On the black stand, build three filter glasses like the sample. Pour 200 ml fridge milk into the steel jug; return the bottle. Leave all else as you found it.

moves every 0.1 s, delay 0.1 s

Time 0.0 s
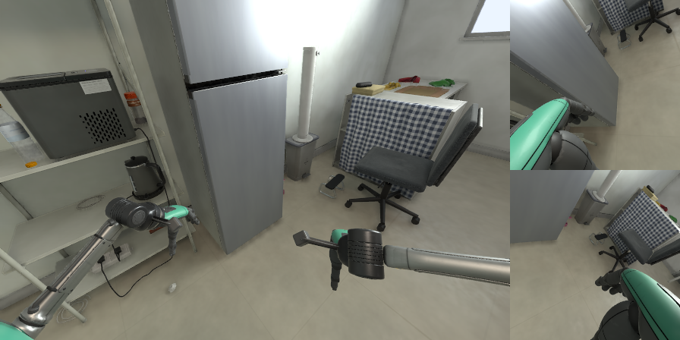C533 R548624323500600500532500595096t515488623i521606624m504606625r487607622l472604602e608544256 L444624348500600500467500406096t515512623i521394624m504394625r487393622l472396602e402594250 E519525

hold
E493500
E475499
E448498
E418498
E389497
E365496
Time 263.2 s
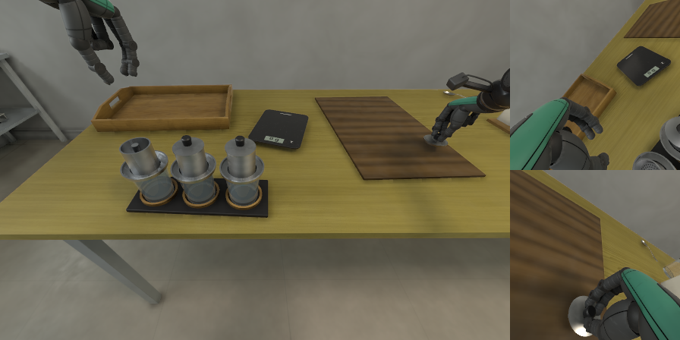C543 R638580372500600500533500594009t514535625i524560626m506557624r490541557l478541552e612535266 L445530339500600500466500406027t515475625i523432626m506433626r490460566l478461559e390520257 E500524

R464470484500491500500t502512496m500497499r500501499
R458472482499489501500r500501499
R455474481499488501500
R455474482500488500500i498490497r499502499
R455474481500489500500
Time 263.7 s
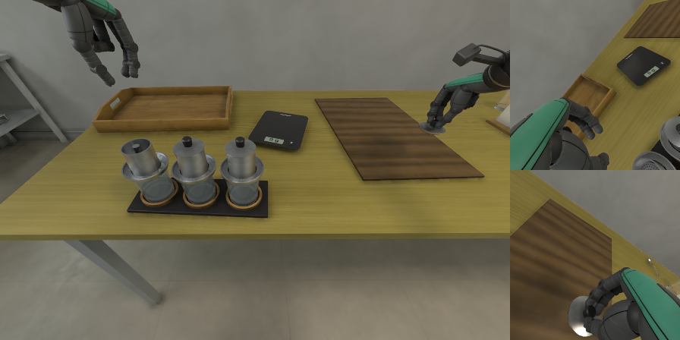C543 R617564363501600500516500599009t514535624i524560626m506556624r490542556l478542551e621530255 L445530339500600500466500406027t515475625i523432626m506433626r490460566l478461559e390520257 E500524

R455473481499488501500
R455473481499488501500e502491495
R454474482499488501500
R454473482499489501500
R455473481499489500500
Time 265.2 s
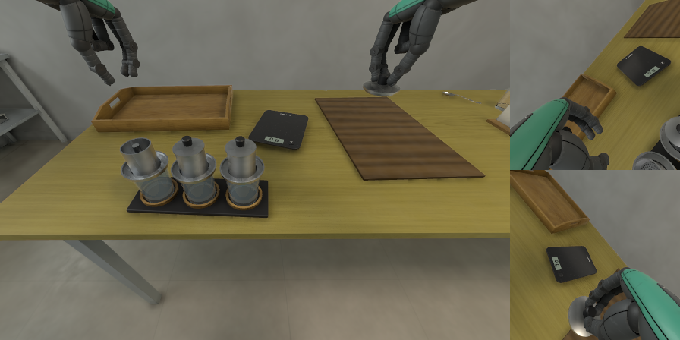C543 R560530339500600500466500594009t514535624i524560626m506556624r490543556l478542551e617519258 L445530339500600500466500406027t515475625i523432626m506433626r490460566l478461559e390520257 E500524

R500499500i498489496m500498500
R500499500 B500503500
B501513500
B501528500
B501542500
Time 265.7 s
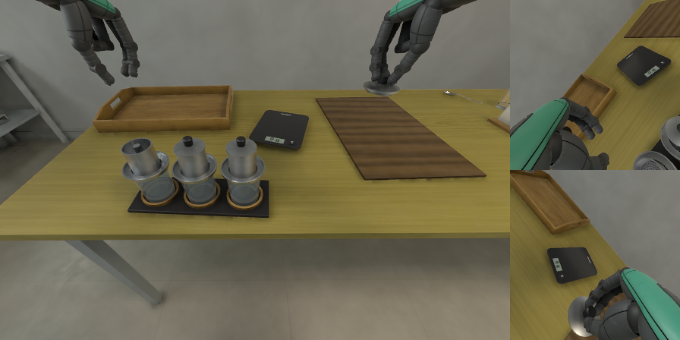C543 R560530340499600500466500594009t514535624i524560626m506556625r490543556l478542551e614519258 L445529339499600500466500406027t515475625i523432626m506433626r490460566l478461559e386520258 E500524

B502552501
B503558501
B502559500
B502556500
B502550500
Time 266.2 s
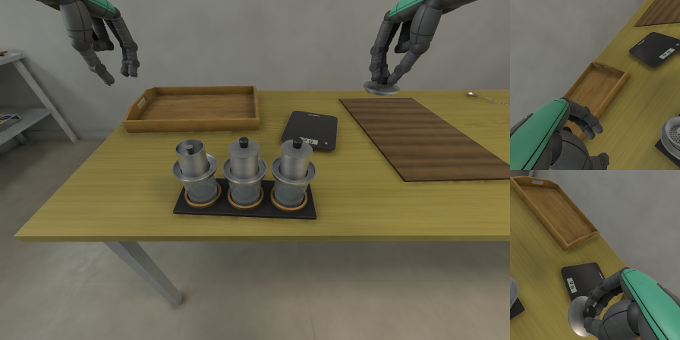C543 R560530339500600500465500594009t514535624i524560626m506556625r490543556l478542551e615519258 L445530339500600500466500406027t515475625i523432626m506433626r490460566l478461559e387520257 E500524

B502540500
B501527500
B500513500
hold
hold
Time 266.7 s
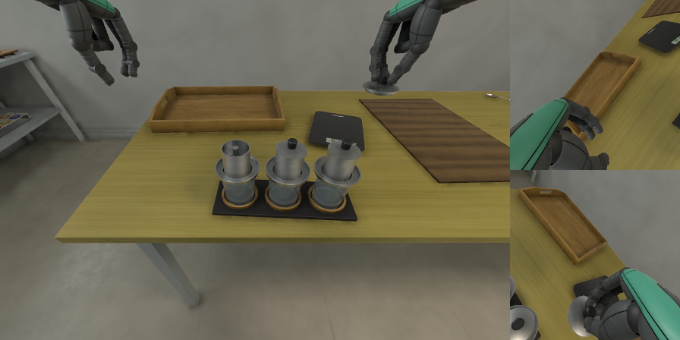C543 R560530340500600500465500594009t514535624i524560626m506556625r490543556l478542551e618519258 L445530339501600500466500406027t515475625i523432626m506433626r490460566l478461559e391520257 E500524

hold
hold
hold
hold
Rt503511497
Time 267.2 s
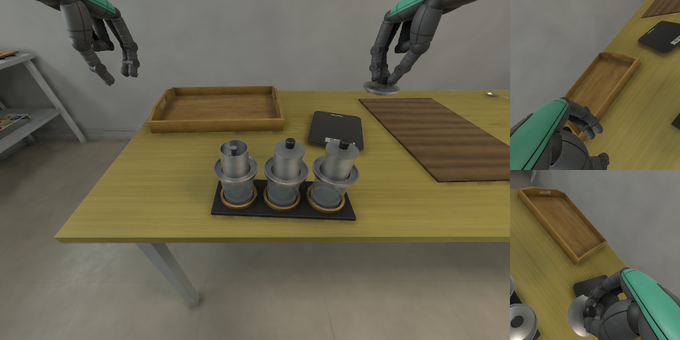C543 R560530340500600500466500594009t514535624i524560626m506556625r490543556l478542551e617519258 L445530339500600500466500406027t515475625i523432626m506433626r490460566l478461559e390520257 E500524

hold
hold
R491501498500499500500
R481502496
R468504493500498500500
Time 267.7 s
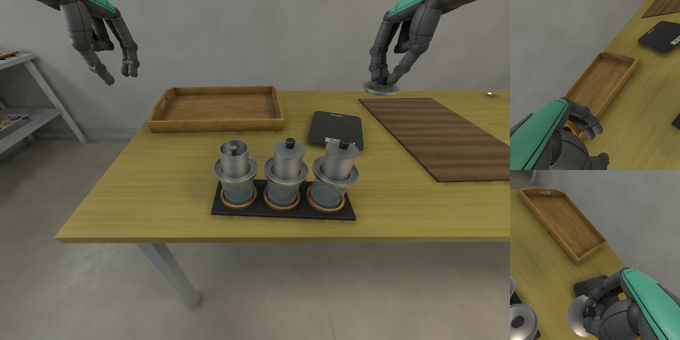C543 R557530339500600500465500594009t515534625i524560626m506556625r490543556l478542551e616519259 L445530339500600500466500406027t515475625i523432626m506433626r490460566l478461559e390520257 E500524

R458506491501497500500
R452507490501496501500
R449507490500496501500e484494516
R448507489500496501500e481492517
R449507489501496501500e478492518
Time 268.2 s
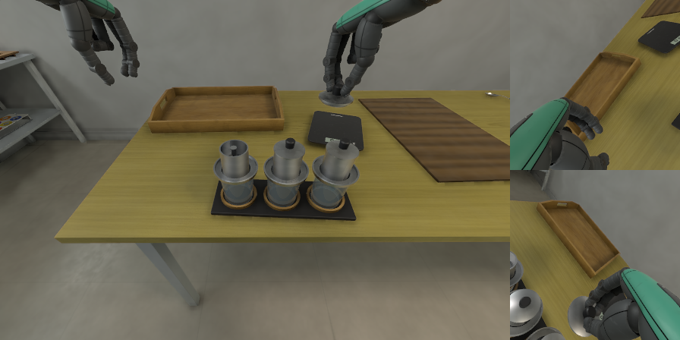C543 R537533335499600500460499592009t515534625i524560626m506556625r490543556l478542551e611518265 L445530339500600500466500406027t515475625i523432626m506433626r490460566l478461559e390520257 E500524

R449508489501496501500
R449507489500496501500
R449508489500496501500
R450508490501496501500
R455510491501497501500e473495514
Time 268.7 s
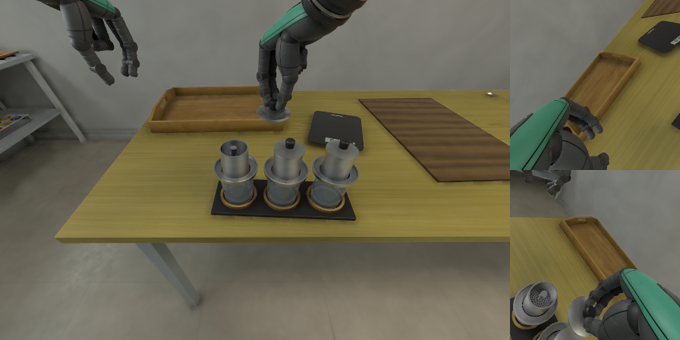C543 R506538328498600501453498588009t515534625i524560626m506556625r490543556l478542551e594515277 L445530339500600500466500406027t515475625i523432626m506433626r490460566l478461559e390520257 E500524

R463513492500497501500
R479516495
R493518498
R500512499
hold
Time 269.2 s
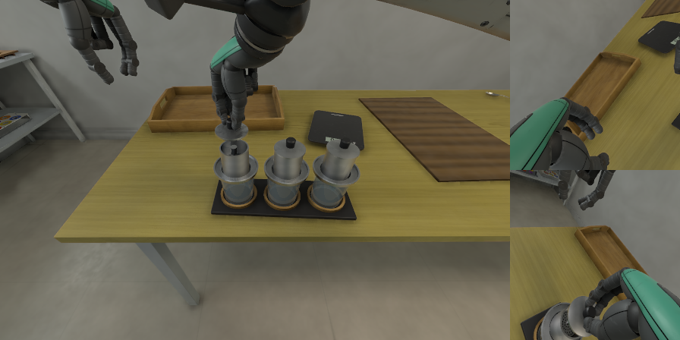C543 R493546325497600501450498586009t515534625i524560626m506556625r490543556l478542551e588516280 L445530339500600500466500406027t515475625i523432626m506433626r490460566l478461559e390520257 E500524

hold
hold
R500505499502500498500
R500509499503500497500
R500510499
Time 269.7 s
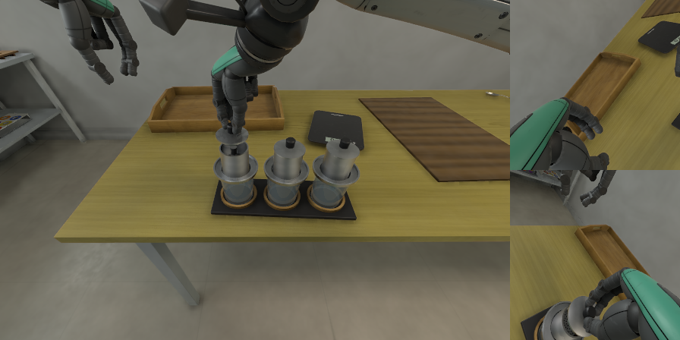C543 R493547325499600503450497586009t515534625i524560626m506556625r490543556l478542551e588516281 L445530339500600500466500406027t515475625i523432626m506433626r490460566l478461559e390520257 E500524

R500509499500500499500
R500509499
R500508499
hold
hold
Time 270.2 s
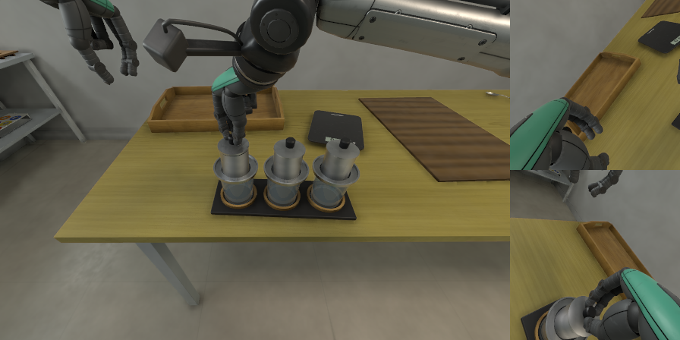C543 R493552325500600503450497586009t515534625i524560626m506556625r490543556l478542551e588518281 L445530339500600500466500406027t515475625i523432626m506433626r490460566l478461559e390520257 E500524

R500499500
hold
Rt501509498i499492498m500499500
Rt500503499i500497499
Rt500499500i500501500m500501500
Rt500499500i499502500m500501500
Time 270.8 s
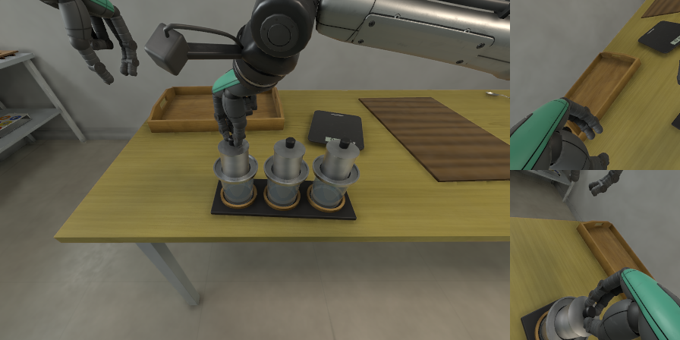C543 R493552325500600503450497586010t514534625i525560626m506556625r490543556l478542551e588518281 L445530339500600500466500406027t515475625i523432626m506433626r490460566l478461559e390520257 E500524

Rt501498500i499502500m500502500
Rt500498500i500502500m500503500
Rt500495500i500505500m500507500r500499501l500499501
Rt500494500i500507500m500509500r500499502
Ri500505499m500508500r500498506l501498505
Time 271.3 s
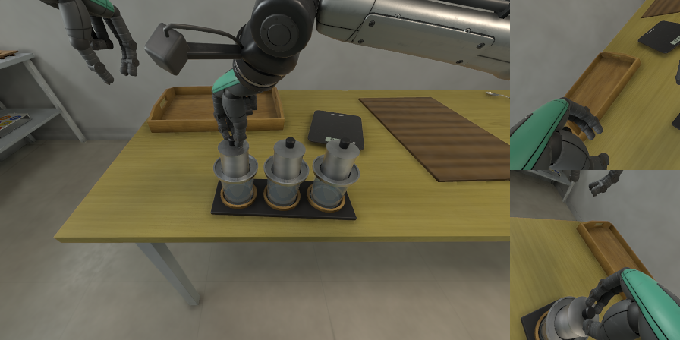C543 R493552325500600503450497586019t514529625i524565626m506562625r490543556l478541551e588518281 L445530339500600500466500406027t515475625i523432626m506433626r490460566l478461559e390520257 E500524

Rr500499504l501499504
Rr500498507l501498504
Rl501499505
R500499500r500499504
R500494500r500500502
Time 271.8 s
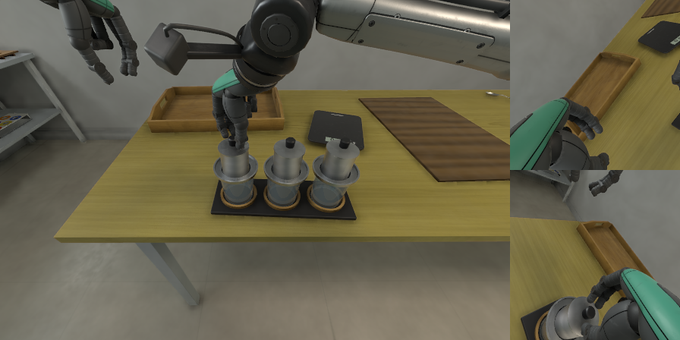C543 R493552325500600503450497586028t514526625i524568625m506568625r490540564l479538558e588518281 L445530339500600500466500406027t515475625i523432626m506433626r490460566l478461559e390520257 E500524

R500488499
R502480499e499488497
R506476501
R522478505500502500500
R539484509500503500500
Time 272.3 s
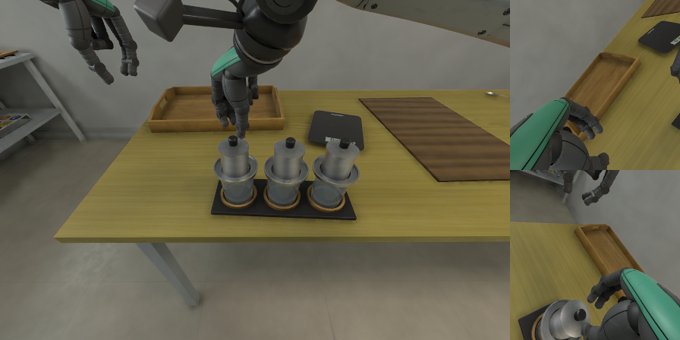C543 R495544326500600504450497586028t514526625i524568625m506568625r490540566l479539559e590514279 L445530339500600500466500406027t515475625i523432626m506433626r490460566l478461559e390520257 E500524

R548488510499504500500
R550490511499504500500
R549490510499504500500e528503481
R549490510499504499500e526502480
R549489511499503499500e522504482
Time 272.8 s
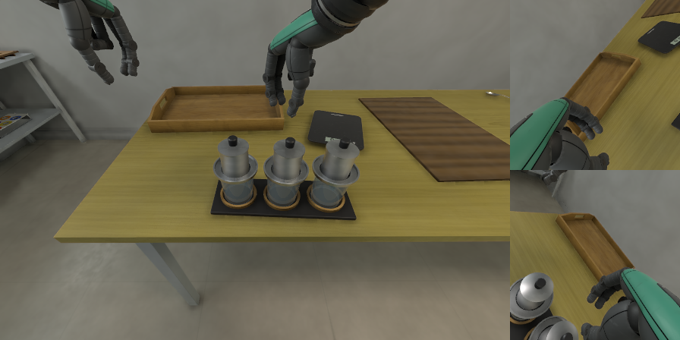C543 R521537331500600502456498590028t514526625i524568625m506568625r490540566l479539559e605516270 L445529339500600500466500406027t515475625i523432626m506433626r490460566l478461559e390520257 E500524

R550489511499503500500e520503482
R550490511499504500500
R549490511499504500500
R547490511500504500500
R544491509499504499500
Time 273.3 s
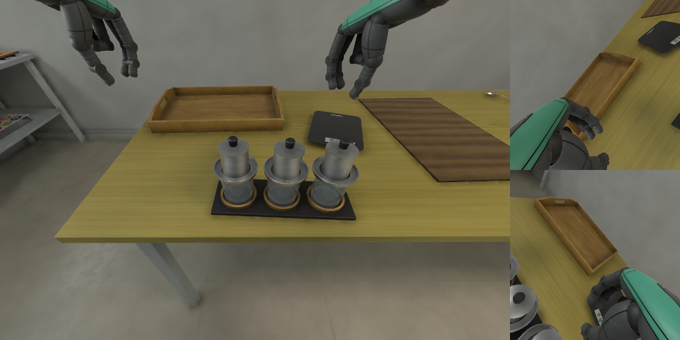C543 R547532338500600501462499593028t514526625i524568625m506568625r490540566l479539559e615519261 L445530339500600500466500406027t515475625i523432626m506433626r490460566l478461559e390520257 E500524

R534493507
R522495505500501500500
R511498502500501500500
R504498500
hold
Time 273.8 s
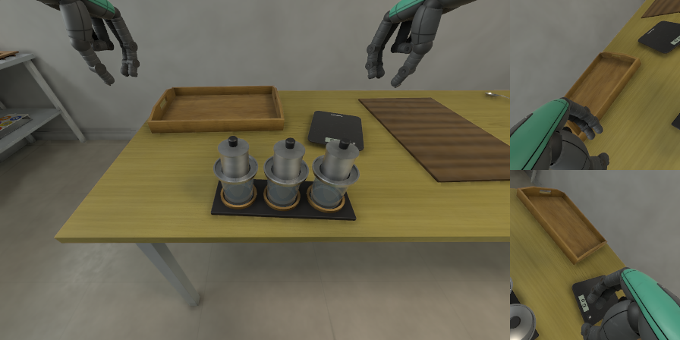C543 R561530340500600500465500594028t514526625i524568625m506568625r490540566l479539559e617519259 L445530339500600500466500406027t515475625i523432626m506433626r490460566l478461559e390520257 E500524

hold
R499500500
hold
hold
R499501500
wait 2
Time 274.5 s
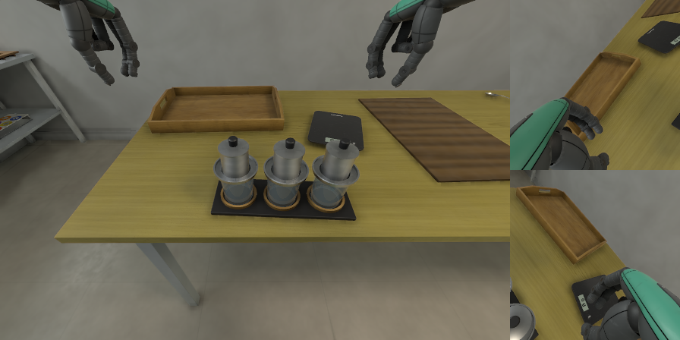C543 R560530341500600500466500594028t514526625i524568625m506568625r490540566l479539559e617519259 L445530339500600500466500406027t515475625i523432626m506433626r490460566l478461559e390520257 E500524

R500499500
hold
B500499500
B500494500
B500488500
B501481500
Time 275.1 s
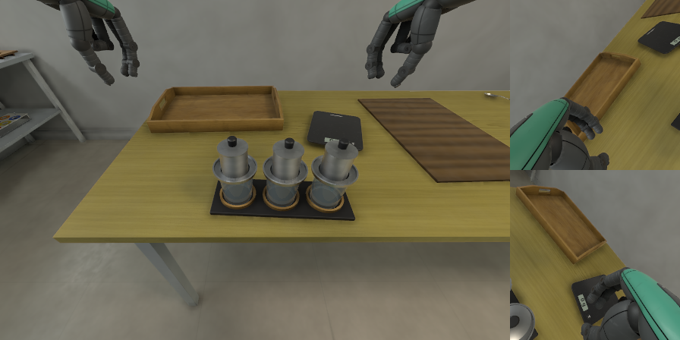C543 R560530341501600500465500594028t514526625i524568625m506568625r490540566l479539559e617519259 L445530339500600500466500406027t515475625i523432626m506433626r490460566l478461559e391520257 E500524

B501475500
B501468500
B501463501
B501457501
B501452500
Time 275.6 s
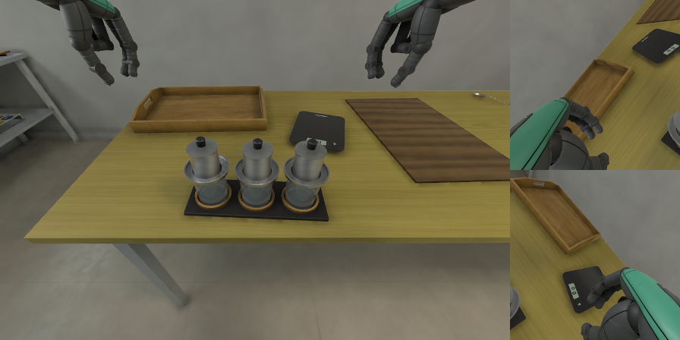C543 R560530341500600500466500594028t514526625i524568625m506568625r490540566l479539559e615519259 L445530339500600500466500406027t515475625i523432626m506433626r490460566l478461559e388520257 E500524

B502447500
B502443500
B502439501
B502436501
B502433501
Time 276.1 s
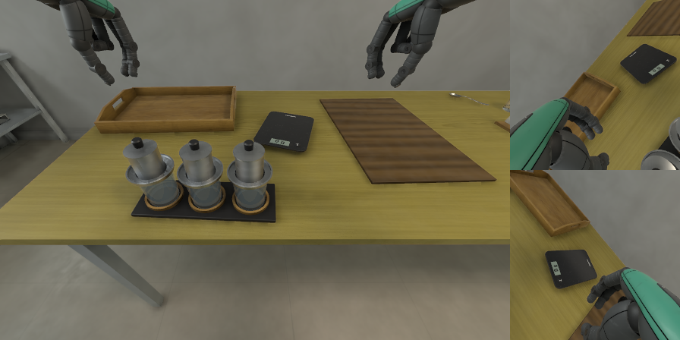C543 R560530341500600500466500594028t514526625i524568625m506568625r490540566l479539559e617519259 L445530339500600500466500406027t515475625i523432626m506433626r490460566l478461559e390520257 E500524

B502430500
B502429500
B502428501
B502427501
B503426501
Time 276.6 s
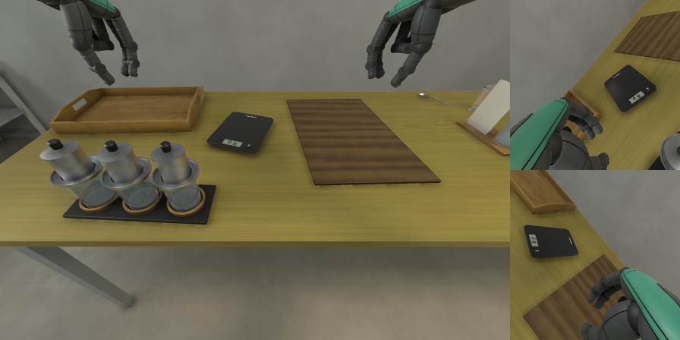C543 R560530341500600500466500594028t514526625i524568625m506568625r490540566l479539559e617519259 L445530339500600500466500406027t515475625i523432626m506433626r490460566l478461559e390520257 E500524

B503427500
B502429500
B502431500
B502433501
B502436501
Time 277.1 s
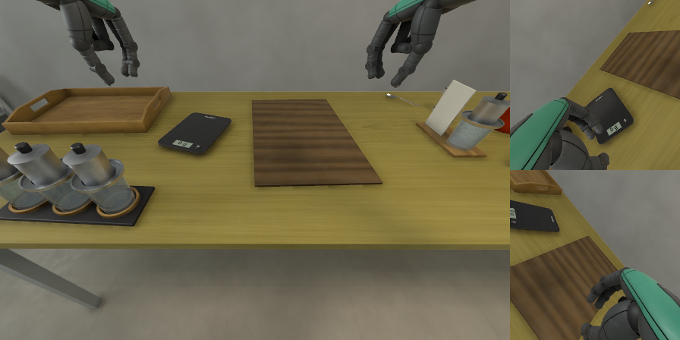C543 R560530341500600500466500594028t514526625i524568625m506568625r490540566l479539559e616519259 L445530339500600500466500406027t515475625i523432626m506433626r490460566l478461559e390520257 E500524

B502439501
B502443500
B501448500
B501453500
B501458500
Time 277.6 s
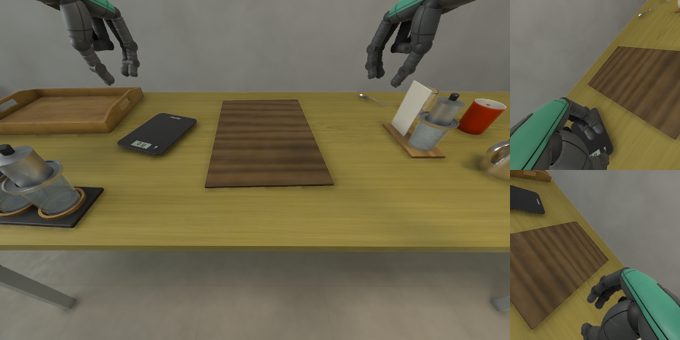C543 R560530341500600500466500594028t514526625i524568625m506568625r490540566l479539559e616519259 L445530339500600500466500406027t515475625i523432626m506433626r490460566l478461559e390520257 E500524

B501463500
B501469500
B501475501
B501481501
B500488500
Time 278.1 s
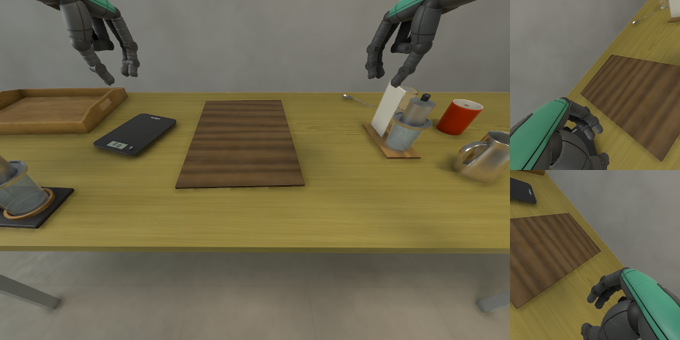C543 R560530341500600500466500594028t514526625i524568625m506568625r490540566l479539559e616519259 L445530339500600500466500406027t515475625i523432626m506433626r490460566l478461559e390520257 E500524

B500495500
hold
hold
hold
hold
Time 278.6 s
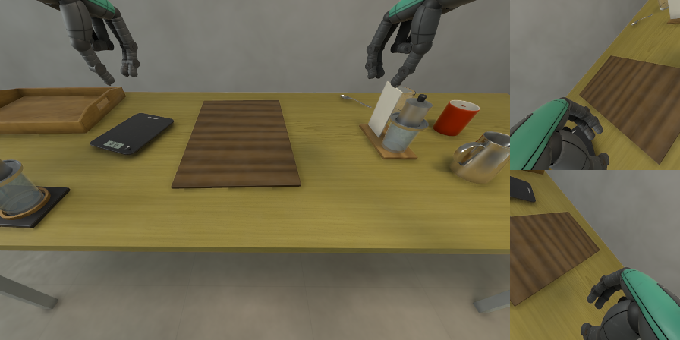C543 R560530341500600500465500594028t514526625i524568625m506568625r490540566l479539559e617519259 L445530339500600500466500406027t515475625i523432626m506433626r490460566l478461559e390520257 E500524

R510501500500502500500t501499499i500501500m500501500
R521502501500503500500t501493499i500506500m500507500
R535504502500506500500t500488500i500512500m500512500
R546506503500508500500t500483500i500516500m500516500
R553507503500509500500t500482500i500518500m500518500
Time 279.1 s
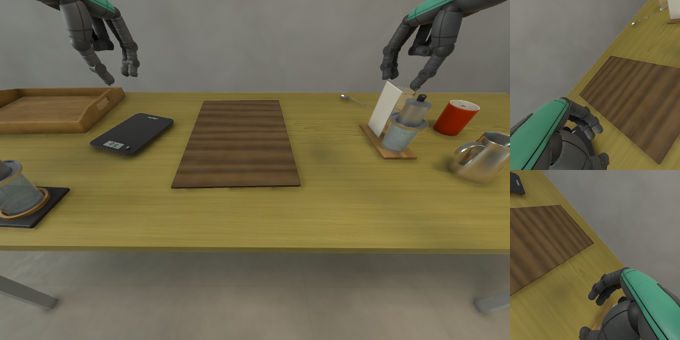C543 R574532342500600500473500596049t515515624i524579625m506579625r490540566l479539559e620522254 L445530339500600500466500406027t515475625i523432626m506433626r490460566l478461559e390520257 E500524

R555507503500509500500t500481500i500518500m500518500
R556507503500509500500t500484500m500516500e510504483
R555508504500509500500i500509500e508502485
R555507504500509500500
R555507504500509500500
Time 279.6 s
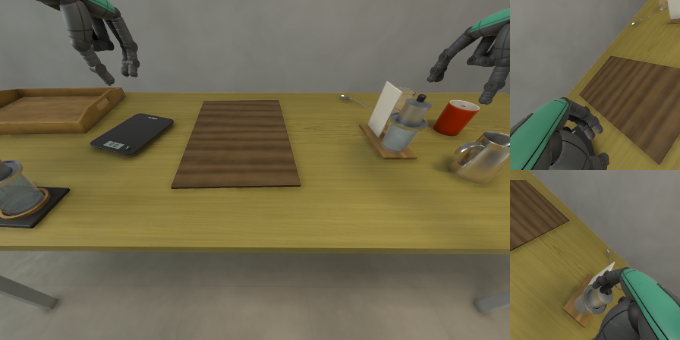C543 R603536344500600500490500599091t515494624i524599625m506600626r490540566l479539559e625525247 L445530339500600500466500406027t515475625i523432626m506433626r490460566l478461559e390520257 E500524

R555507503500510500500
R555507503501510499500
R555508503501509499500
R555507504500509500500
R554508504500509500500
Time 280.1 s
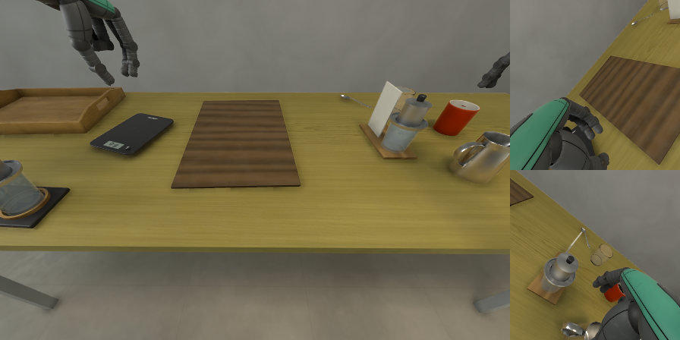C543 R633540346499600500507500600092t515493624i524600625m506600625r490540566l479539559e626526246 L445530339500600500466500406027t515475625i523432626m506433626r490460566l478461559e390520257 E500524

R551510503500509499500e497496506
R539517502500507499500
R526523502501505499500
R513531501
R504533501
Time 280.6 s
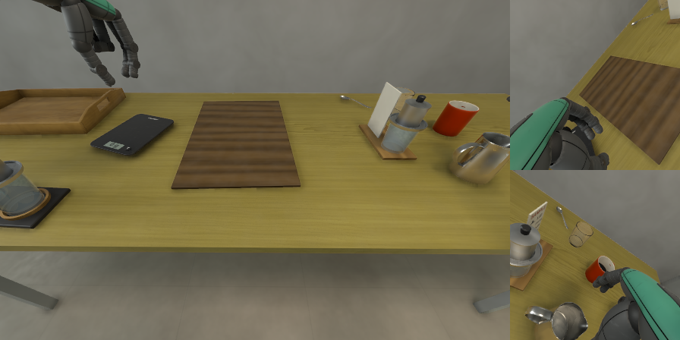C543 R652551347500600500518500598092t515493624i524600625m506600625r490540566l479539559e625528247 L445530339500600500466500406027t515475625i523432626m506433626r490460566l478461559e390520257 E500524

R500529500
R500523500500500500500
R499513500
hold
hold
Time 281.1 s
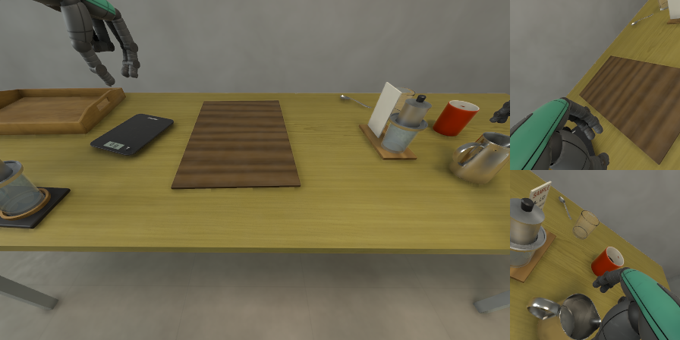C543 R652561348500600500518500598092t515493624i524600625m506600625r490540566l479539559e627531244 L445530339500600500466500406027t515475625i523432626m506433626r490460566l478461559e390520257 E500524

hold
hold
hold
R500498500
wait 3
R500506499
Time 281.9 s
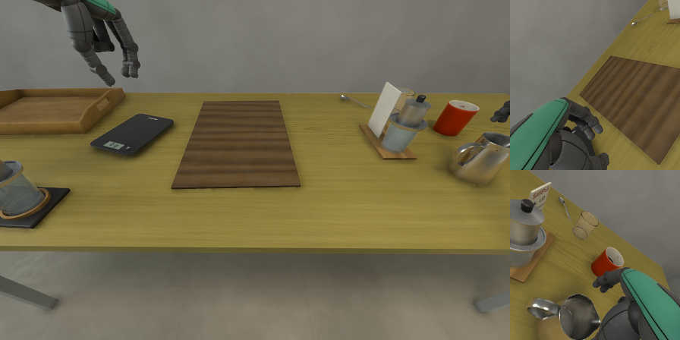C543 R652561348500600500518500598092t515493624i524600625m506600625r490540566l479539559e626531244 L445530339500600500466500406027t515475625i523432626m506433626r490460566l478461559e390520257 E500524

R499513499
R499518500
R499519500
R500518500
R500515500
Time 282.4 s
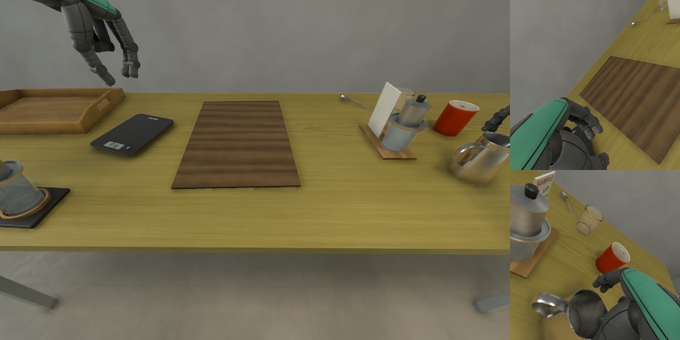C543 R651570348500600500518500598092t515493624i524600625m506600625r490540566l479539559e627533243 L445530339500600500466500406027t515475625i523432626m506433626r490460566l478461559e390520257 E500524

R500509499
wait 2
R500499500
Rt500503500i500497500m500498500
Rt500508500i500492500m500492500
Rt500512500i500488500m500488500
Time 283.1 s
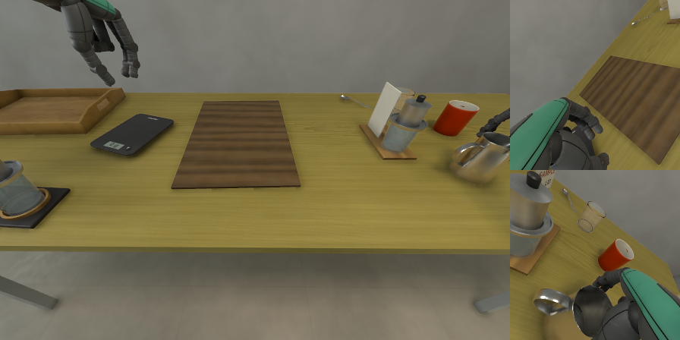C543 R651572348500600500518500598089t515495625i524598626m506600625r490540566l479539559e627534242 L445530339500600500466500406027t515475625i523432626m506433626r490460566l478461559e390520257 E500524

Rt500511500i500489500m500488500
Rt500511500i500489500m500488500
Rt500501500i499500500m500501500
Rt501512500i499496500m500498499r500500498l500501498
Rt502524499i499490500m500494499r500500497l501500497
Rt502528498i499487500m500489498
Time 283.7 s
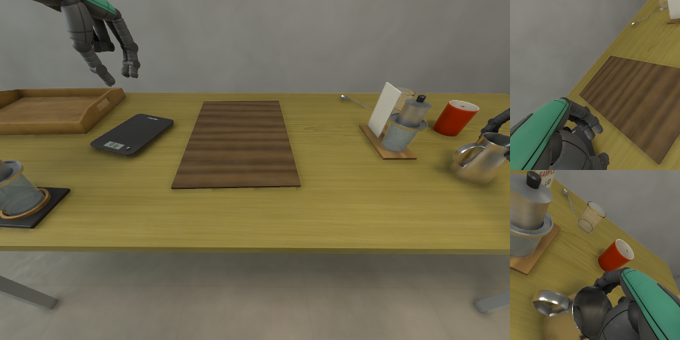C543 R651572348500600500518500598067t515506625i524589625m506587625r490540565l479539558e627534242 L445530339500600500466500406027t515475625i523432626m506433626r490460566l478461559e390520257 E500524

Rt502528497i499482499m500486498r500500497l501500497
Rt502528496i499481499m500485498r500500497
Rl500500498
Rm500486498r500500497l500500498
R500499500
R501493499t502529496r500501497l500501498
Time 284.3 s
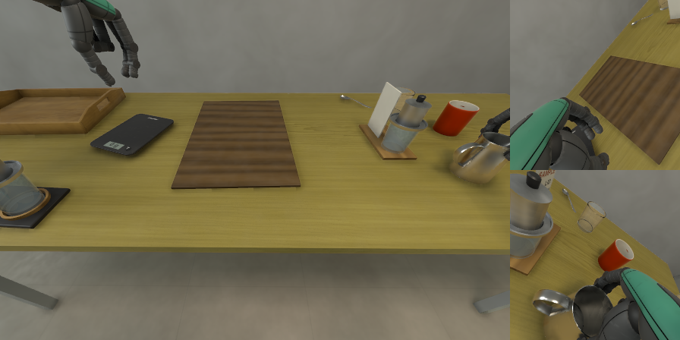C543 R651572348500600500518500598065t515507625i525588625m507586625r490540560l479539554e627534243 L445530339500600500466500406027t515475625i523432626m506433626r490460566l478461559e390520257 E500524

R501486499
R501476499
R500469500i498483499m499487498r500501498l500501499
R500462500
R499457500e495486508
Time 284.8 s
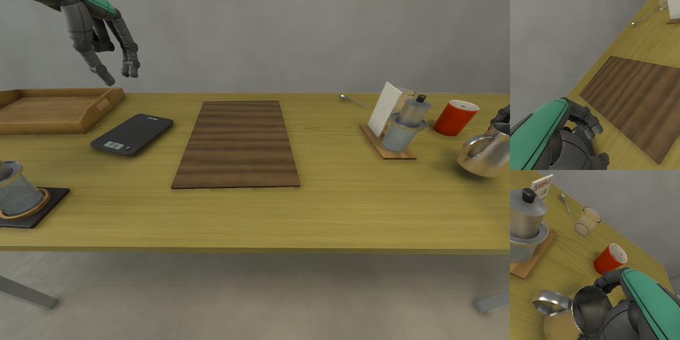C543 R652564347500600500518500598065t515507625i525588625m506586625r490541557l478540552e627532244 L445530339500600500466500406027t515475625i523432626m506433626r490460566l478461559e390520257 E500524

R500454499r500502499l500501499e494482511
R500454499
R500454499
R499455500
R499455500
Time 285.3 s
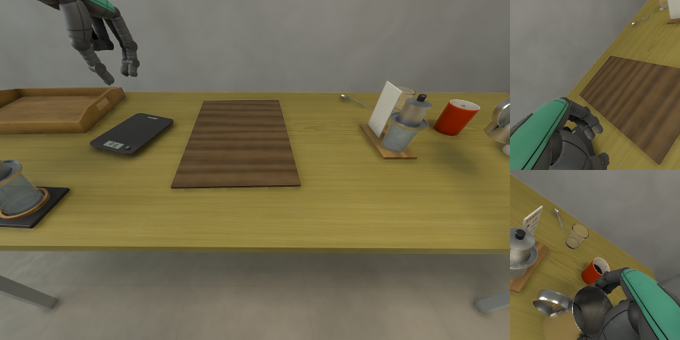C543 R652538347500600500518500598065t515507625i524588625m506586625r490543556l478542551e621521252 L445530339500600500466500406027t515475625i523432626m506433626r490460566l478461559e390520257 E500524

R497456500
R485463498500498500500
R471473497500495500500
R459488497500493500500
R451500496500491500500e512511485
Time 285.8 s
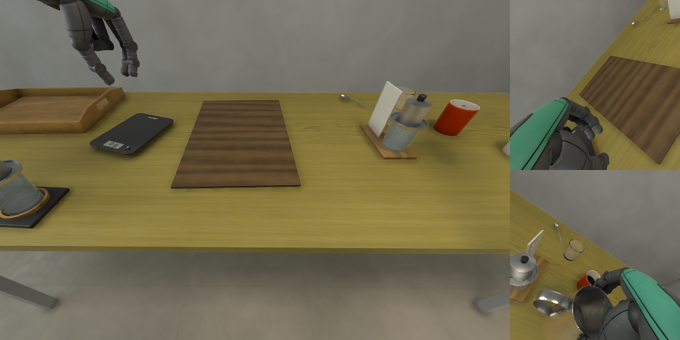C543 R646520347500600500514500599065t515507625i524588625m506586625r490543556l478542551e617514256 L445530339500600500466500406027t515475625i523432626m506433626r490460566l478461559e390520257 E500524

R447506496500491500500e512510485
R446507496500491500500
R446505496500491501500
R447507495499491501500
R447506496500491501500
